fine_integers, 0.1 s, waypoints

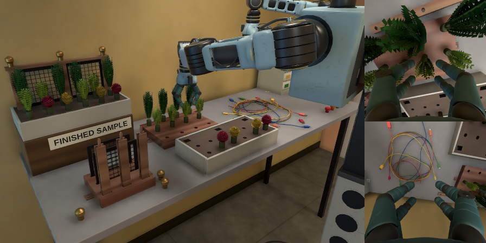R 482 -290 302, 0 0 -100, 0 100 0, 39, tips 19 -28 131, 19 27 131, -19 27 131, -19 -27 131. L 577 35 130, -1 0 -100, -43 -90 0, 39, tips 19 27 131, 19 -27 131, -19 -28 131, -19 27 131. Base. Camera -190 871 552, 63 -66 -41, -73 -69 0
48244,-28972,30210,-2,-31393,-1,3885,1857,-2783,13098,1857,2721,13119,-1857,2722,13118,-1857,-2720,13120,57654,3480,13037,30631,-6912,-80,3859,1899,2743,13116,1857,-2736,13093,-1857,-2807,13077,-1857,2742,13077,0,0,0

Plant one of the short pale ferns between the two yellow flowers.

48256,-28989,30192,0,-31399,4,3930,1857,-2807,13118,1857,2759,13125,-1857,2759,13125,-1857,-2758,13126,57690,3522,11459,30652,-6944,34,3937,1899,2731,13116,1857,-2744,13087,-1857,-2774,13072,-1857,2710,13072,12,13,-1
